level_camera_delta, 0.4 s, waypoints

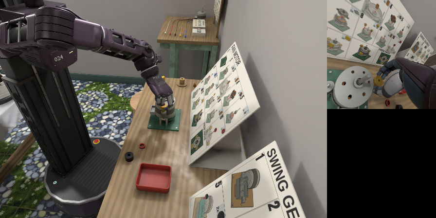R 3 468 597, -1 100 -1, 72 0 -69, 25, tips 11 18 105, 20 56 105, 5 55 105, -8 35 51, -18 34 46. Base. Camera 578, 0 63 78, 100 0 0

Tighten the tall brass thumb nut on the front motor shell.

R499500499500402500505t501500500i500504500m500504500r500500503l500499502 B500500500
